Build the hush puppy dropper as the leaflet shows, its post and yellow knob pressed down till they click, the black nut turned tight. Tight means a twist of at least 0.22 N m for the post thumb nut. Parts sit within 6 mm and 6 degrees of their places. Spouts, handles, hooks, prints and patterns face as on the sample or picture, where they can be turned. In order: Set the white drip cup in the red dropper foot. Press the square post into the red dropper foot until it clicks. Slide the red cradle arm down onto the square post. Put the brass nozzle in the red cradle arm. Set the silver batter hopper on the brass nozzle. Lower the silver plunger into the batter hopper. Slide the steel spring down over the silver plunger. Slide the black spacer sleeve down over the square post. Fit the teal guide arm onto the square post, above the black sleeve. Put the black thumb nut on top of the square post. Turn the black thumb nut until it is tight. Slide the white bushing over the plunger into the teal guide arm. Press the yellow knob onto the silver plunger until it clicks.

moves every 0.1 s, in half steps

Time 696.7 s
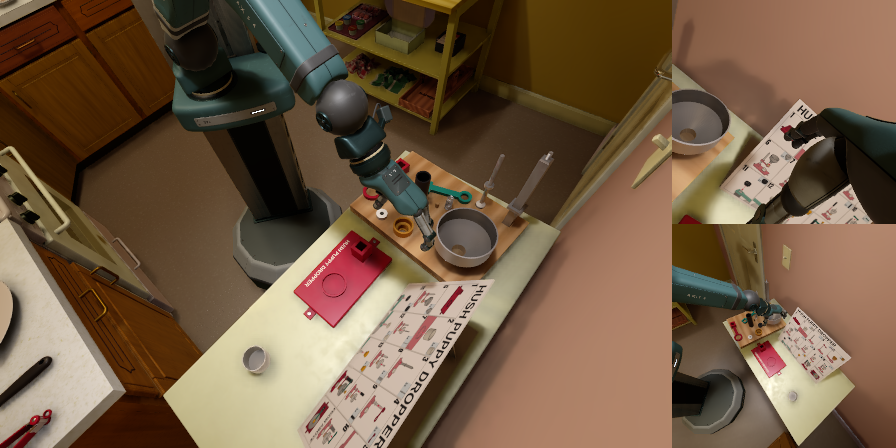C559 R513631327500600499570500429096t515488623i521606624m504606625e438532399

hold
Rm500498500
Ri498500500m500481499
Ri496500500m500456485
Ri495500500m501444462
Rm502458456
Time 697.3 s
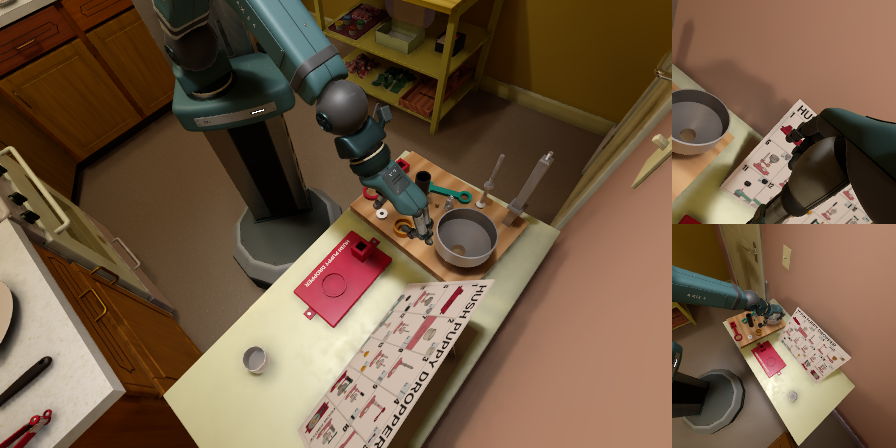C559 R513631327500600499570500429081t515488623i518606624m504562610e438532399

Ri498500500m502481468
hold
Rm501498493
Rt500501500i499499500m500500495
R498504504501504498500t500511501i499489501
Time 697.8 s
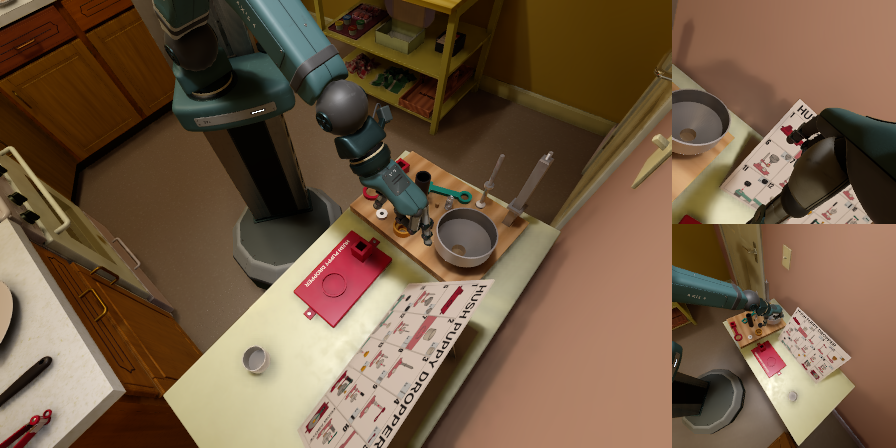C559 R513632327500600500570500428070t515489623i515604624m506543575e438532399

R496510509501508492500t500509501
R493520517503512488500t500508501
R489526519505518485500i500497501
R488532523504522480500t500508501i500493501m500500499
R488536528506522476500t500502500i500499500m500499500
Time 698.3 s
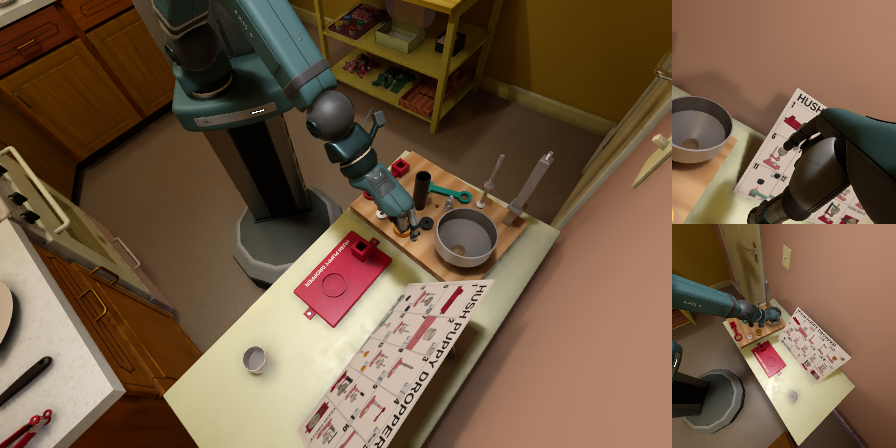C559 R511638333515599502557493418051t515501625i515591626m506544574e437531400

R487538529507524475500m500500501
R487538529507524475500m500500501
R485540530507522475500
R485540530509522474500
R487540529509522474500
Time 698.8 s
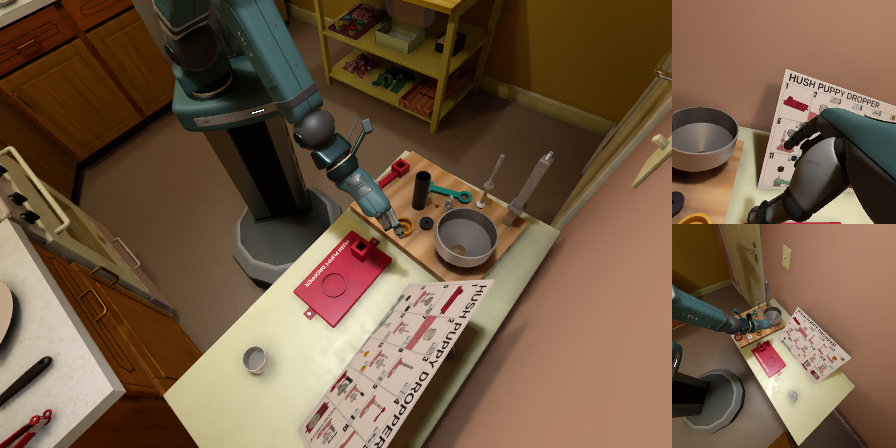C559 R508648340537593503538488408053t515500624i515593625m506543575e438532400

R487542529509520474500
R487542529509520474500
R486542531510518472500
R486540531510518472500
R487540529512518472500
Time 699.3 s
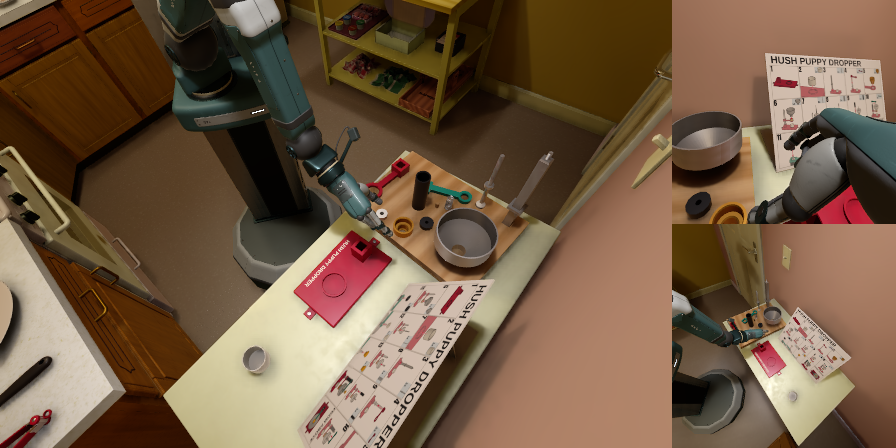C559 R505659349563578502516490402053t515500624i515593625m506543575e445539395

R487540529512516472500
R487540529512514472500
R489536526511512474500
R492530523510510478500
R492524518507508483500
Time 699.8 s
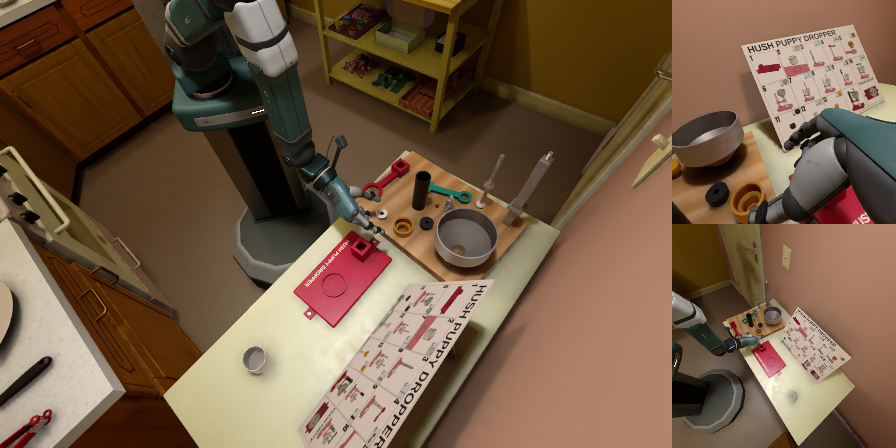C559 R503668356579561501502498400053t515500624i515593625m506543575e453550389

R494518513506506487500
R497512507
R498504504501500498500
hold
hold
hold
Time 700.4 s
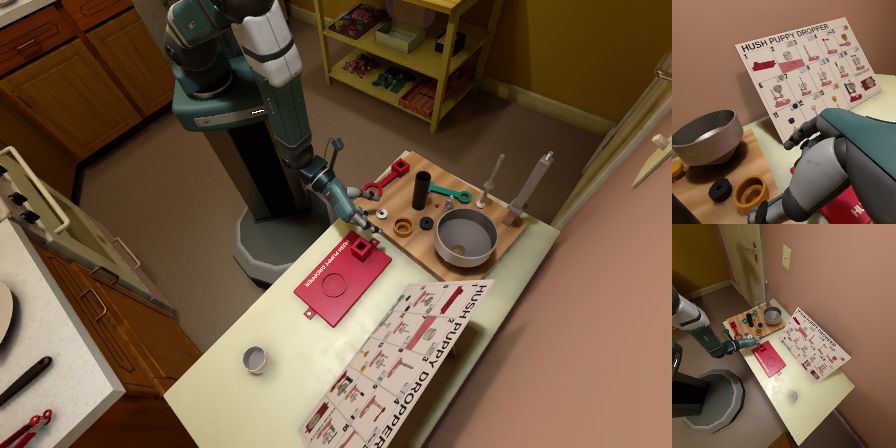C559 R503670357582558500501500400053t515500624i515593625m506543575e455554388

B501500497
B503500487
B507500474
R499500497 B510500462
B513499451
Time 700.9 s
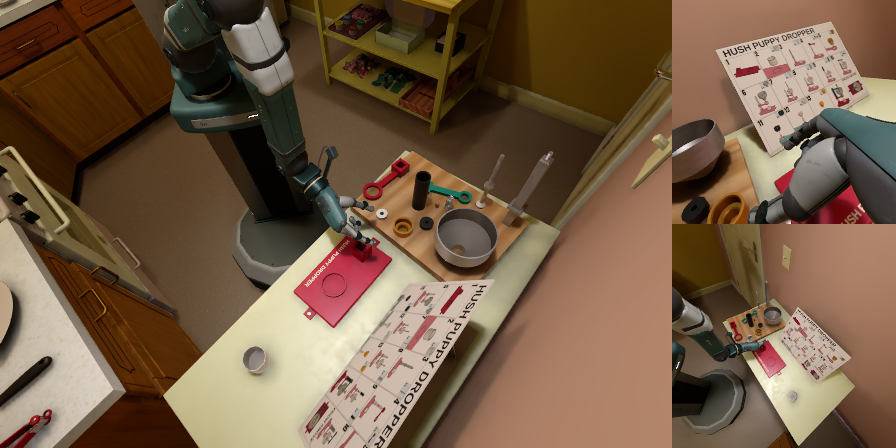C559 R496670348581558495494500400053t515500624i515593625m506543575e451554382

R499500497 B516499442
B518499435
R498500499501500498500 B519499430
B520499425
R498500499500500500500 B520498424
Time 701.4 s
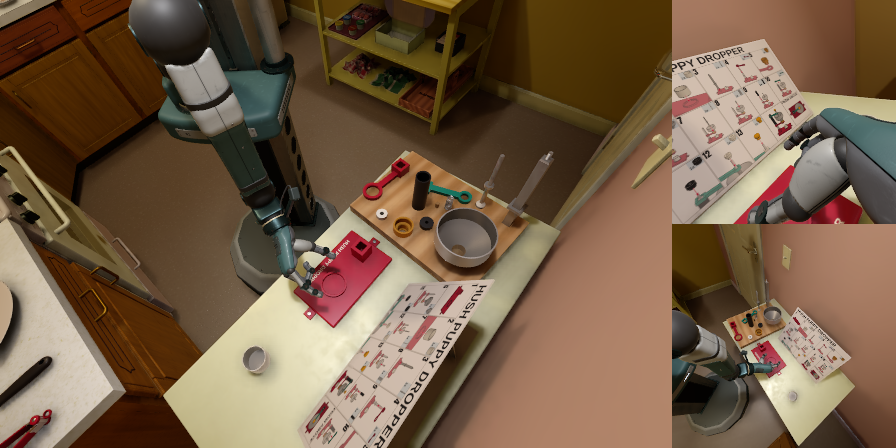C559 R467670317578557474468500405053t515500624i515593625m506543575e432554361

B520498426
B519499429
B518499436
B516499441
B513499450
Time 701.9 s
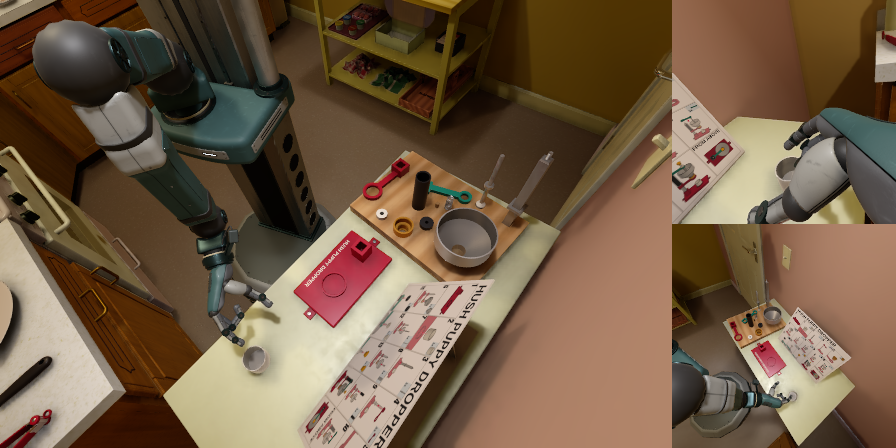C559 R430670293568557455445500417053t515500624i515593625m506543575e408554345

R501500503 B510499461
B508499472
B504500485
R501500498
R502498501
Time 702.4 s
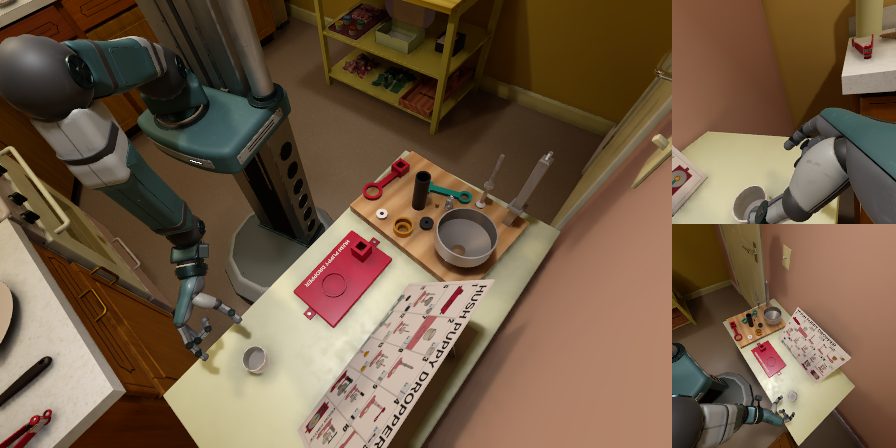C559 R416670288564557449438500422053t515500624i515593625m506543575e399555341

hold
hold
R497516501t500501500
R495532502
R496536500
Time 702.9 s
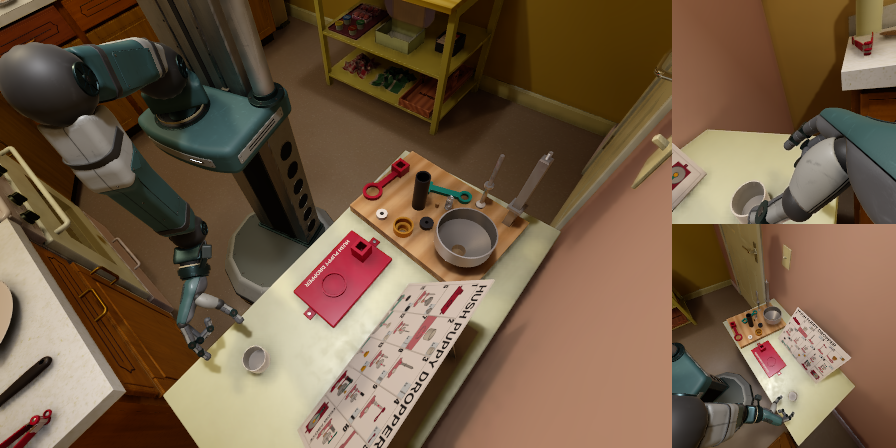C559 R417674288564558449438500422053t515501624i515593625m506543575e399558340

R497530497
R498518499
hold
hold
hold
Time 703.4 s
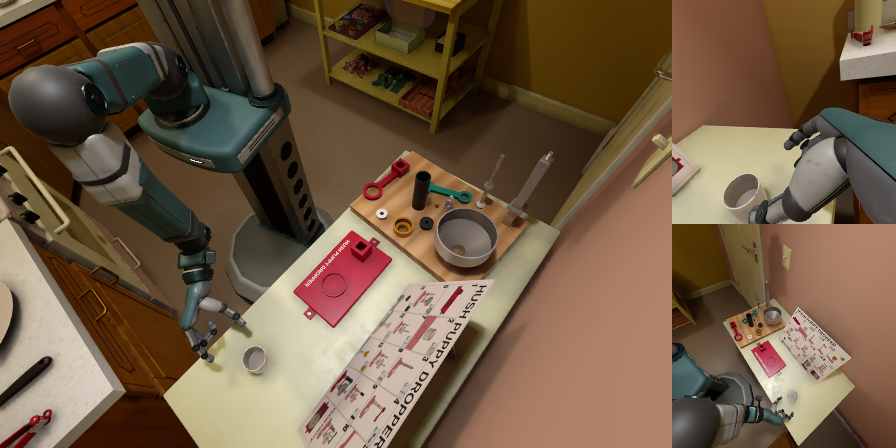C559 R416678288564557449437500422053t515501624i515593625m506543575e399562337

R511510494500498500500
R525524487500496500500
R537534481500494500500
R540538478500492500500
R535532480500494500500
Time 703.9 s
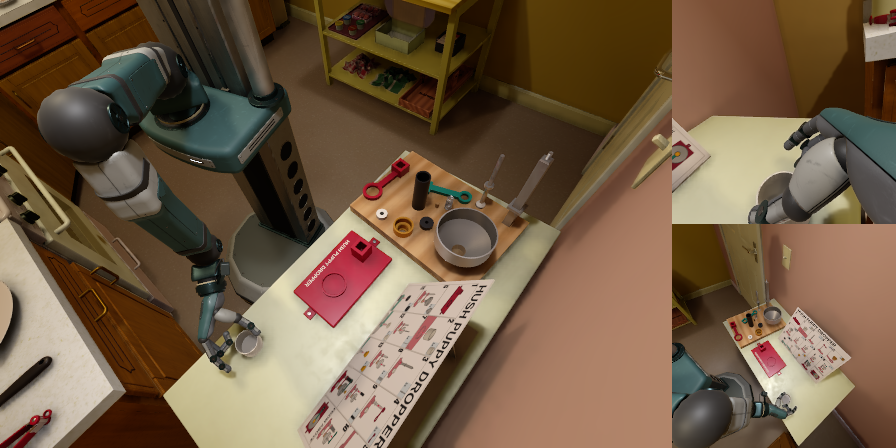C559 R424686283567557452442500419053t515501624i515593625m506543575e403569335

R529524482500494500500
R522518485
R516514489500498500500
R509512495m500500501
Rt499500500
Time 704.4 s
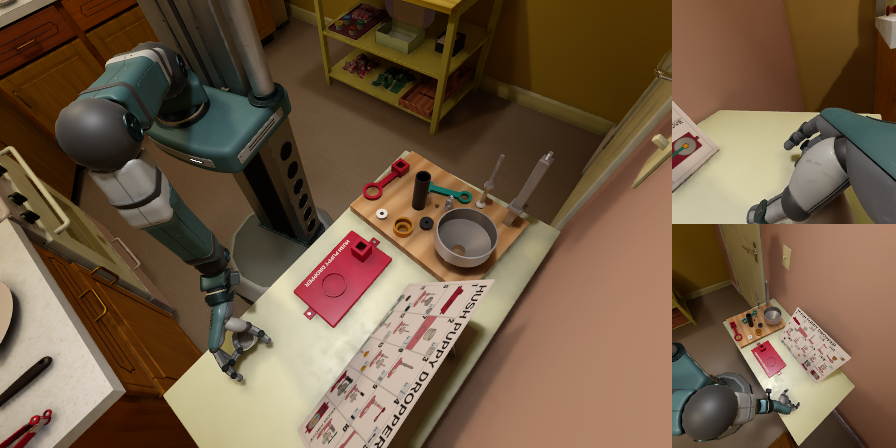C559 R429688280568557454444500417053t517501624i515593625m506544573e406573334

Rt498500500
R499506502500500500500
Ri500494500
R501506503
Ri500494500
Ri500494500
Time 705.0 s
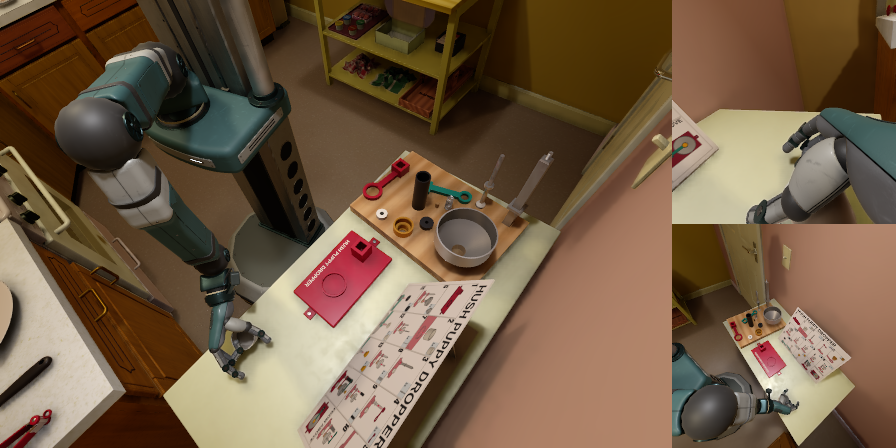C559 R429688280568558454444500417051t517500624i515587625m506543573e406573334

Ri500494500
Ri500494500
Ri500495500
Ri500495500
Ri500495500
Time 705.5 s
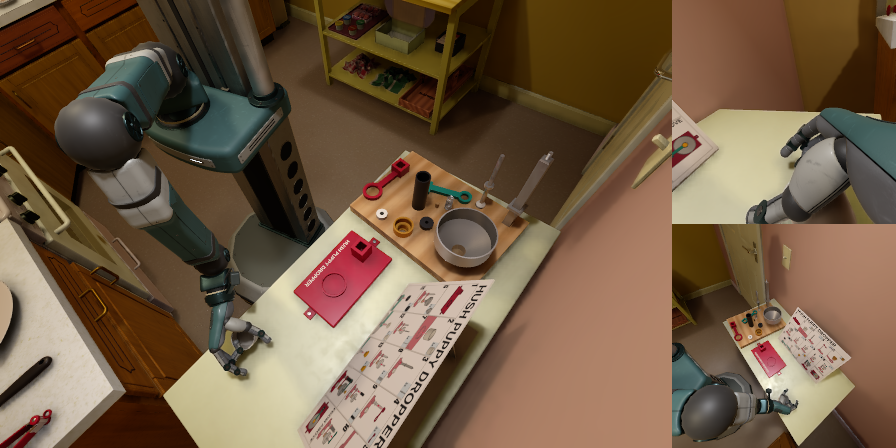C559 R429688280568558454444500417047t517500624i515579625m506543573e406573334

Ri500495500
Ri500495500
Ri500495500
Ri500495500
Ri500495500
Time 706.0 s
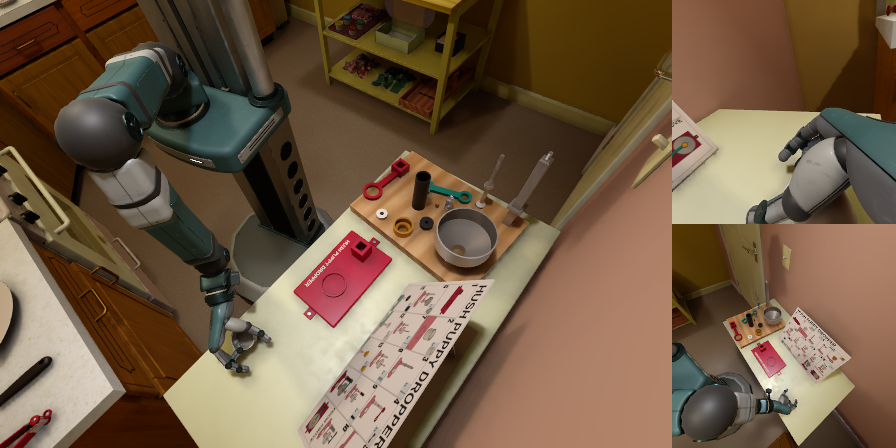C559 R429688280568558454444500417043t517500624i515572625m506543573e406573334

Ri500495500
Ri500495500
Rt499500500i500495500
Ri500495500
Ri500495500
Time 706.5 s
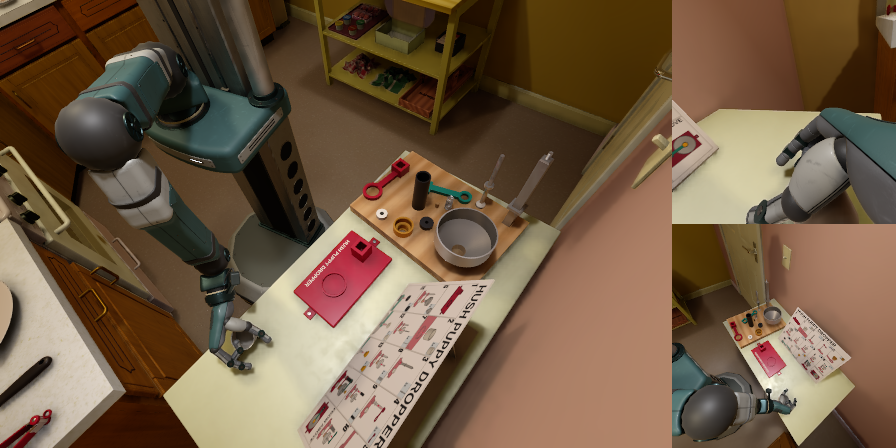C559 R429689280568558454444500417040t517500624i515565625m506543574e406573334

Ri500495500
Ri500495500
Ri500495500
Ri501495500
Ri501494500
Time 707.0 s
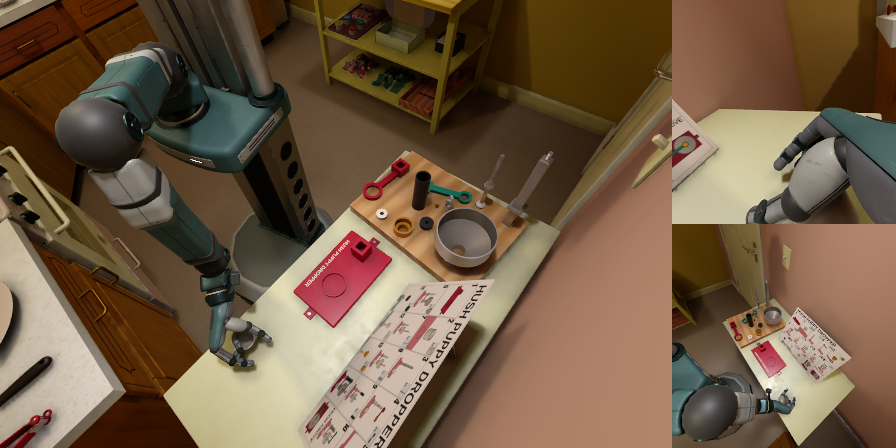C559 R429689280568558454444500417036t517499624i516557626m506543574e406573334

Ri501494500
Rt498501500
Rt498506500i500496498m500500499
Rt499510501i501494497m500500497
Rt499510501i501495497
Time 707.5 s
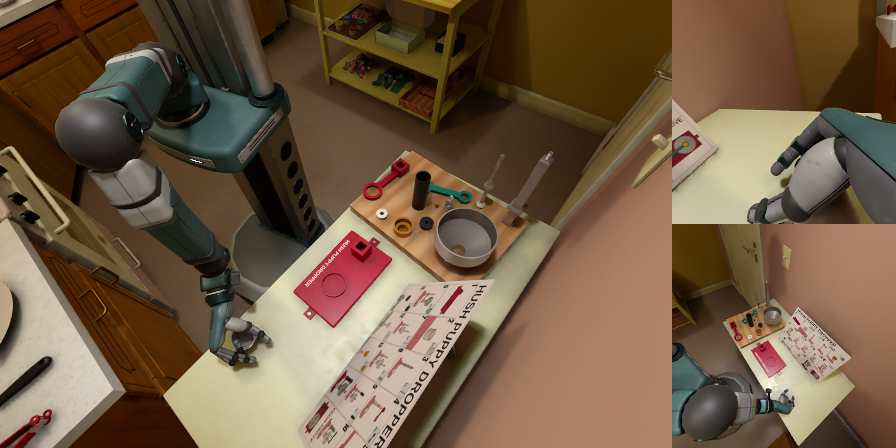C559 R429689280568558454444500417029t517503625i517549624m506544572e406573334

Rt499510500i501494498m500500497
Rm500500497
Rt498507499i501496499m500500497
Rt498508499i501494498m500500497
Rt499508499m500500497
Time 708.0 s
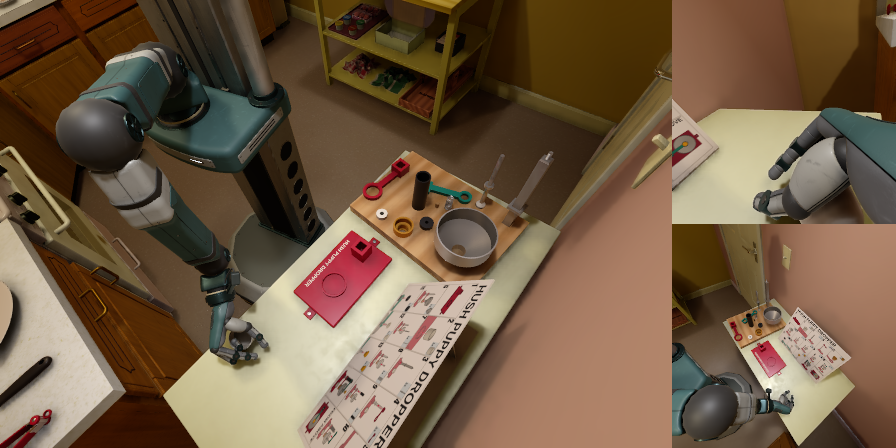C559 R429689280568558454444500417014t517514624i519542622m506544567e406573334

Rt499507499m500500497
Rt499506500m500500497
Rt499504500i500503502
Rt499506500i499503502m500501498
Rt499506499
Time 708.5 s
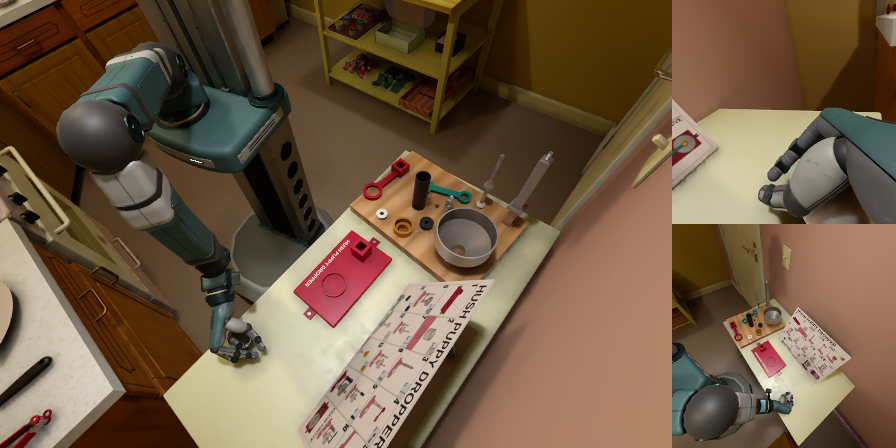C559 R429689280568558454444500417006t516522624i519541622m506545563e406573334

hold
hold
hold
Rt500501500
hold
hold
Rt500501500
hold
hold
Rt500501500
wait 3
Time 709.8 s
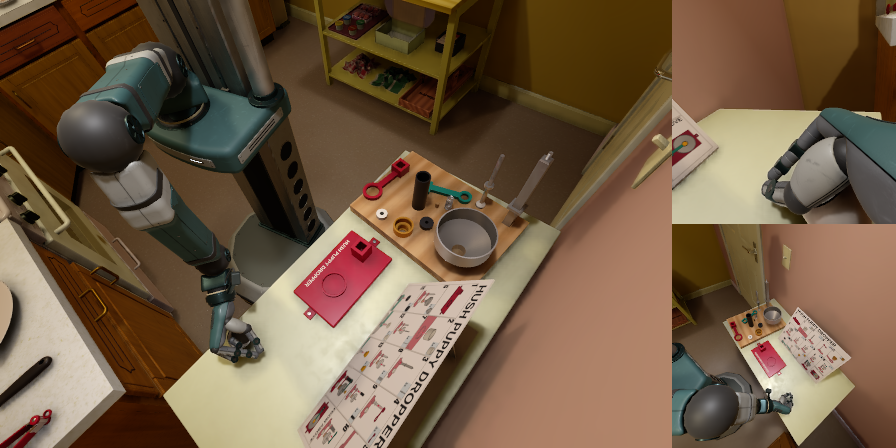C559 R429689280568558454444500417001t516527623i519540622m506545563e407574334

R500494500t500499500i499506502m500500501
R500488500t499489501i497524506m500498503
R500484500t499478501i496543505m500497508
R500480500t499476501i497545503m500499508
R500472500t500483500i499529499m500500506
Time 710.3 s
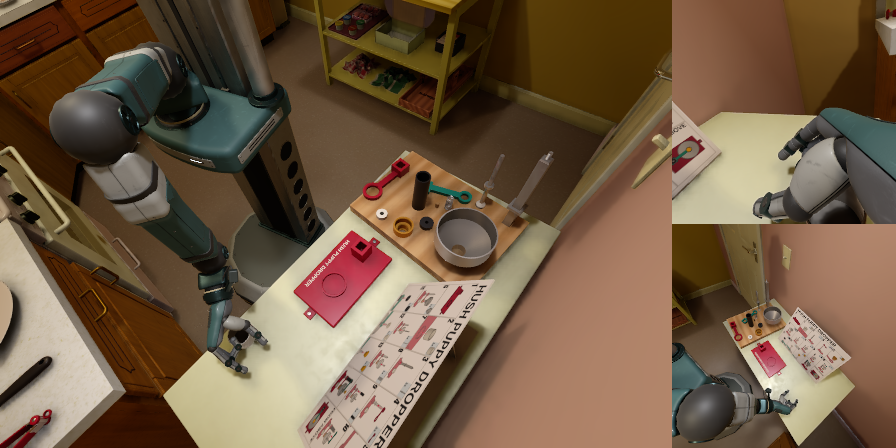C559 R429685280568558454444500417042t515506625i515582628m506543570e406570335

R499466502i500517498m500501504
R493466512m500500503
R484470521500502500500i500504499
R473472536500504500500
R467474547500506500500
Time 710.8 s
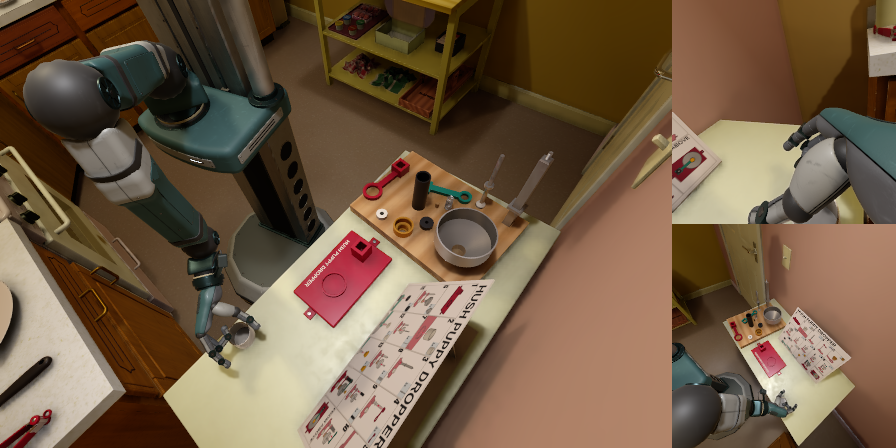C559 R424677287567558453442500418053t515500624i515592626m506543574e404562338

R464476548500506500500
R468480543500506500500
R476484535
R483488525500504500500
R491492511
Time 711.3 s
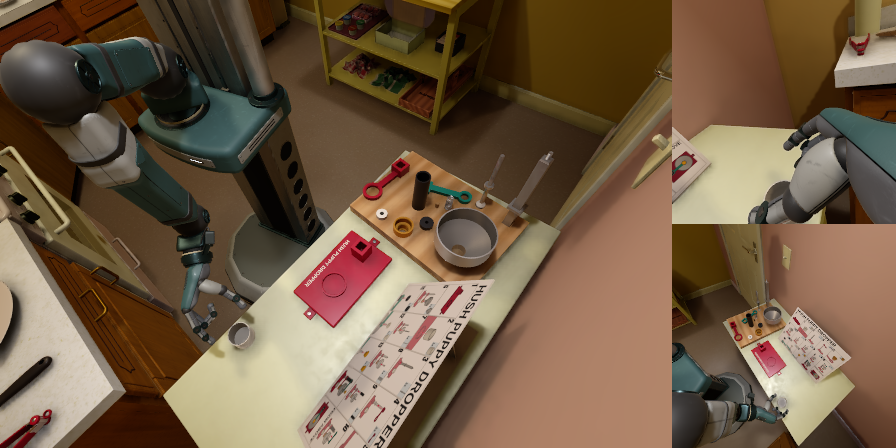C559 R417672296565558450439500421053t515500624i515592626m506543574e400556341

hold
hold
hold
R501500498497502497500
R502500494494502493500
R505502493491504490500
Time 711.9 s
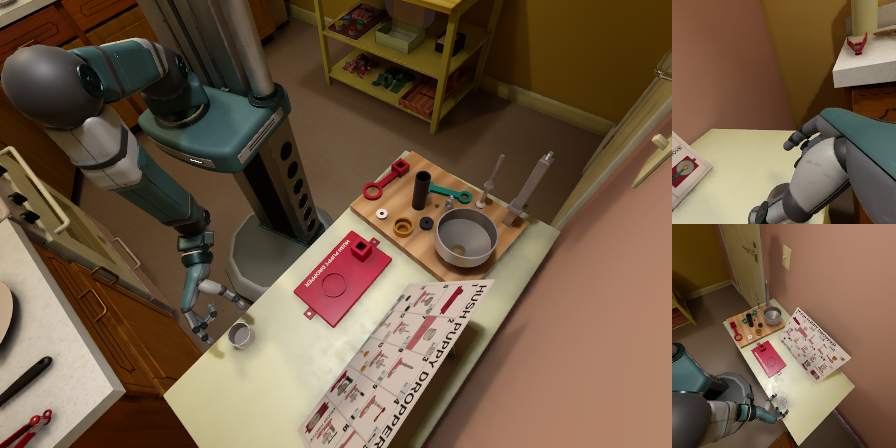C559 R418672295566554448438500422053t515500624i515592626m506543574e400557340

R505502493491504490500
R502504494493502491500
R502506494494502493500
R501506498
R500502500
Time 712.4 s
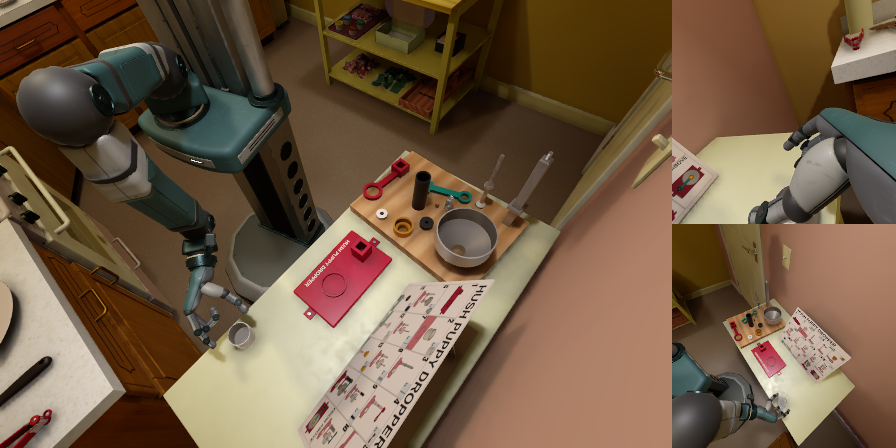C559 R418672294568547444436500423053t515500624i515592626m506543574e401563337

hold
hold
R500518500
R500536500
R500550500
R498554499
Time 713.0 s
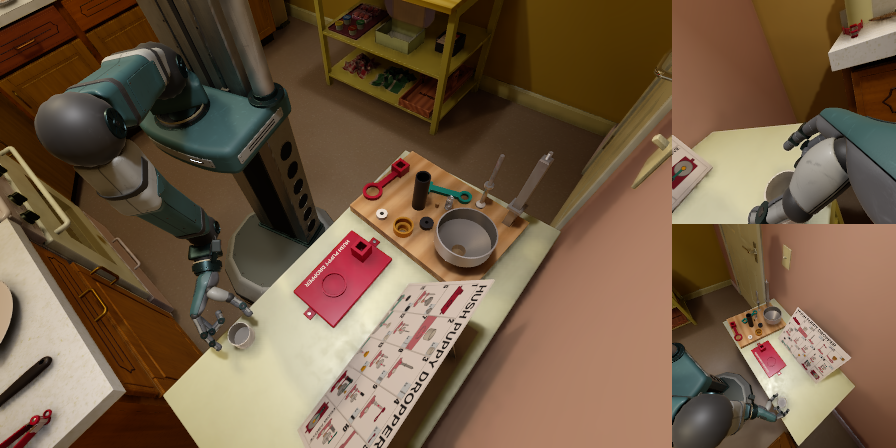C559 R418681294568547444436500423053t515500624i515592626m506543574e402570334

R497548501
R497538501
R500530500
R500524500
hold
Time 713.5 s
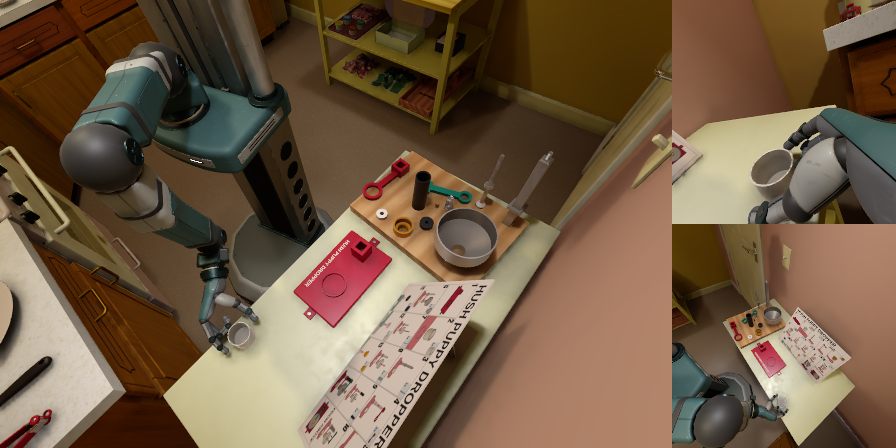C559 R418690294568547444436500423053t515500624i515592626m506543574e402581331

hold
R499500502
hold
Rt500506500i500496500
hold
Ri500496500
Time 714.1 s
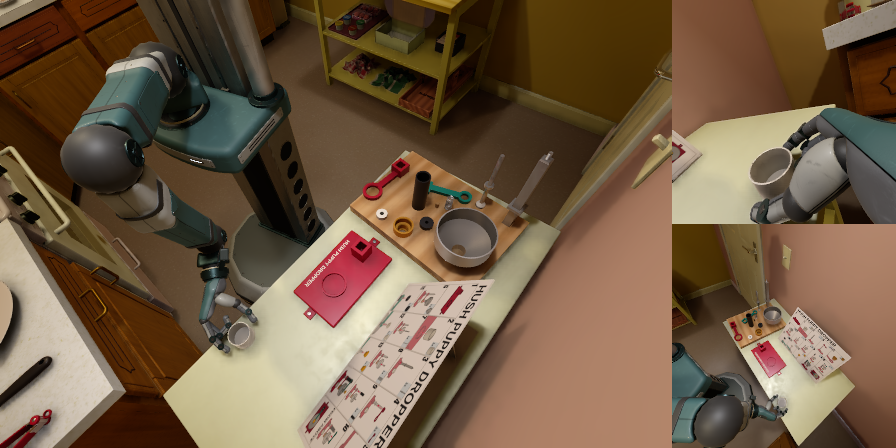C559 R418690294568547444436500423046t515506624i515589626m506543574e402581331

Rt500505500i500496500
Rt500505500i500496500
Rt500505500i500496500
Rt500504500i500496500
Rt500504500i500496500
Rt500504500i500496500
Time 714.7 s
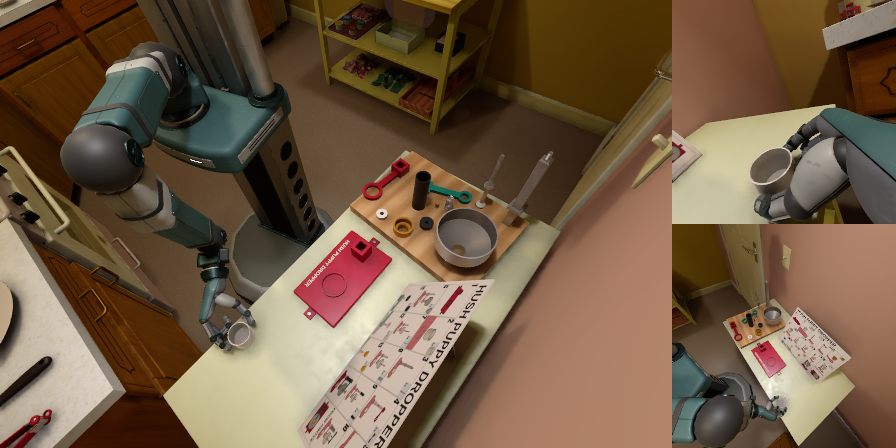C559 R418690294568547444436500423036t515512624i515583626m506543574e402581331

Ri500495500
Rt500503500i500495500
Rt500503500i500495500
Rt500501500i500498500
Rt501505499i501495499m500500499
Rt501509499i501491499m500500497
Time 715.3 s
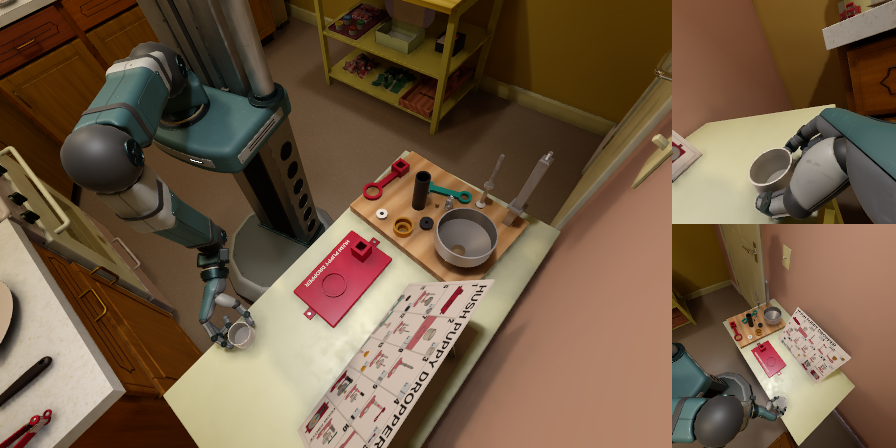C559 R418690294568547444436500423032t515514624i515578626m506543574e402581331

hold
Rt501510499i501490499m500500497
Rm500500497
Rm500500497
Rt500510499m500500497
hold
R500498500m500500497
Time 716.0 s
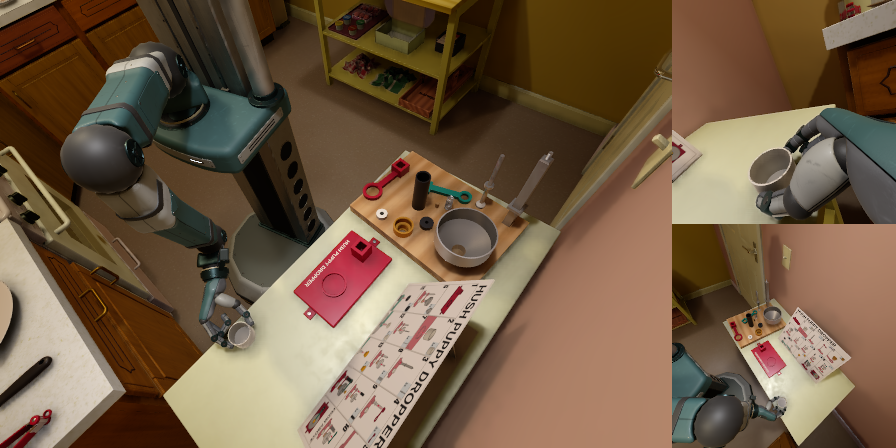C559 R418690294568547444436500423030t515515624i515577625m506543567e402581331

R504484500
R514468504500496500500t501510499m500500497
R536466513498490499500
R560472524498486499500
R579480530498480499500m500501499
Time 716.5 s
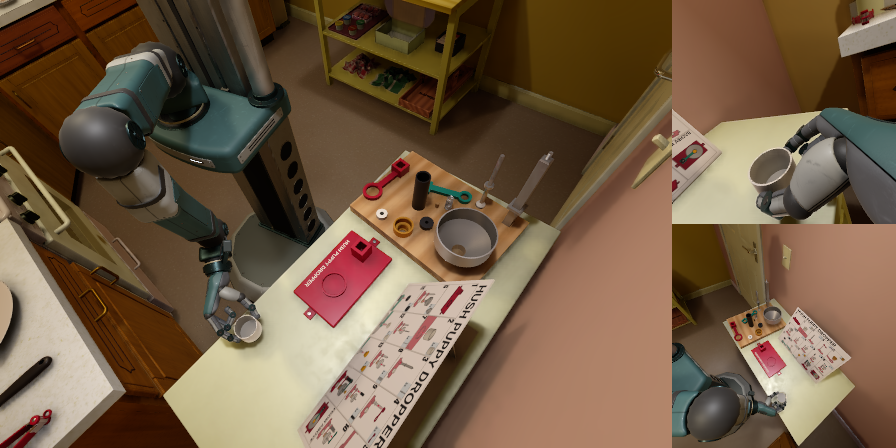C559 R426683297572547448441500419030t515515624i515577626m506543564e407575334

R590488535498478499500
R591488535498476499500
R593486538501476498500
R591484542501476498500
R589484547500476500500
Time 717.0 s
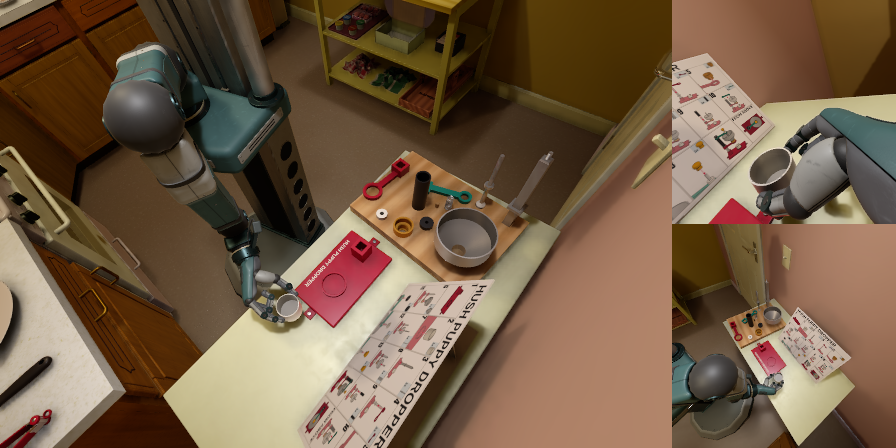C559 R450680307581546464460499408031t515515624i515577626m506544563e423571341

R581488550500476500500
R573492553502478501500
R564498549502480501500
R552506542502484501500
R537514529500488500500
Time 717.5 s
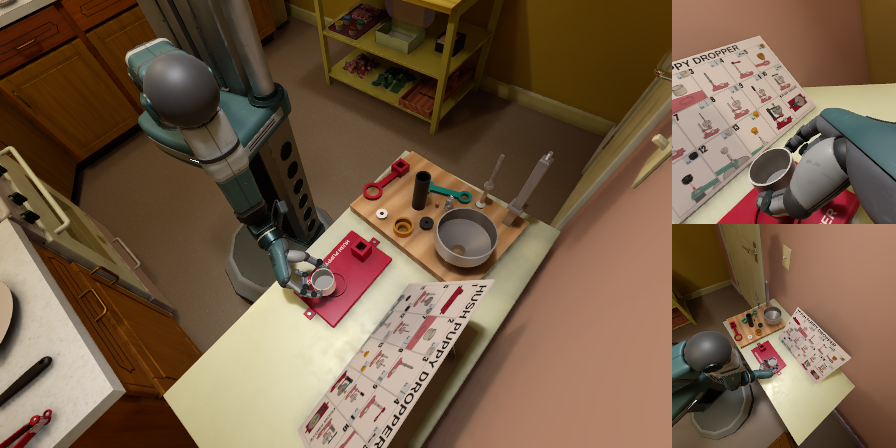C559 R469679320586547480478500403031t515515624i515577626m506544563e436569349

R524516519500492500500
R510510511
hold
hold
hold
